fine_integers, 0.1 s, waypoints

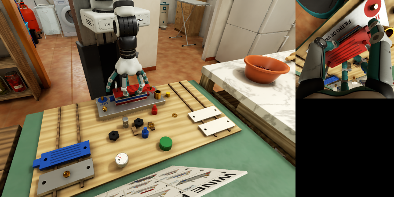R 446 -104 99, 3 -1 -100, 97 -24 3, 54, tips 0 -36 146, 89 -29 145, 20 28 146, -20 28 146, -88 -29 145. Base. Camera 914 -370 481, -61 48 -63, 60 80 3
44606,-10424,9858,24601,19155,226,5389,0,-3622,14635,8892,-2925,14522,2026,2774,14569,-2035,2756,14647,-8847,-2918,14482,0,0,0

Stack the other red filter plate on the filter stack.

44550,-10393,9151,24596,19149,232,3915,0,-1409,13656,8910,-2917,14439,1997,1063,14040,-1925,850,14033,-8854,-2930,14474,-64,-24,-8
